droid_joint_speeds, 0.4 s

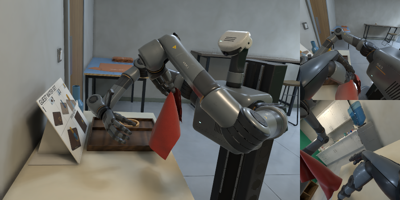R joints 91 81 -119 98 7 70 133, 449 -142 147, -74 56 -36, 61 80 0, 96, tips 17 -11 123, 29 104 124, 6 104 125, -18 104 121. L joints 87 43 -40 103 145 -86 9, 322 -61 334, -64 10 -76, 15 99 1, 0, tips 16 -38 124, 24 -50 125, 6 -49 125, -13 -48 121. Torso joints 527. Base. Camera 850 667 543, -49 -82 -28, -87 49 9

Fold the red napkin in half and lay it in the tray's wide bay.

[-0.04, 0.27, -0.03, 0.32, 0.02, -0.27, 0.00, 0.00, 0.000, 0.000, 0.000, 0.000, 0.000, 0.000, 0.000, 0.000, 0.000, 0.000, 0.000, 0.000, -0.05, 0.42, -0.02, 0.42, -0.13, 0.50, 0.43, 1.00, 0.000, 0.000, 0.000, 0.000, 0.000, 0.000, 0.000, 0.000, 0.000, 0.000, 0.000, 0.000, 0.002, 0.000, 0.000, 0.000]
